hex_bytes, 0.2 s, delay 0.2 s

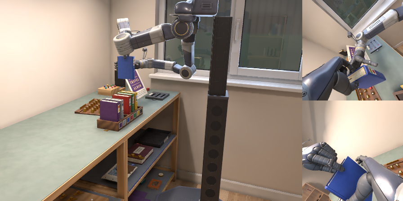R -160 288 1855, -20 0 -98, -98 0 20, 96, tips 13 -28 114, 21 123 113, 4 121 116, -13 121 113, -28 117 93. L -161 235 1849, -17 98 4, -22 0 -98, 14, tips 15 -27 124, 20 -67 125, 7 -45 62, -10 -42 56, -22 -42 51. Base. Camera 590, 0 28 96, 100 -2 0

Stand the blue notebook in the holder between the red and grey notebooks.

7F27FA63281C7CA7E7000800800800800800800800800800800800800800800800800800800800800800FFC800800800800800800800800800800800800800800800800800800
